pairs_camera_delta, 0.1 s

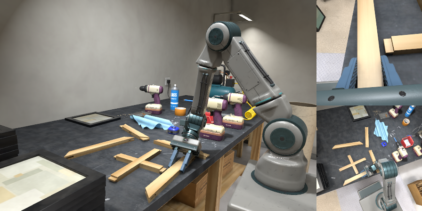R 69 229 830, -42 74 -52, -86 -14 49, 38. Base. Camera 402, 3 -98 -20

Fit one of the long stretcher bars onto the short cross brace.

position x=-2 y=+3 z=+4 rotation rx=+0.4 ry=-1.6 rz=-0.7 grip=-38 | base forward=+0 left=+0 turn_left=+0.0
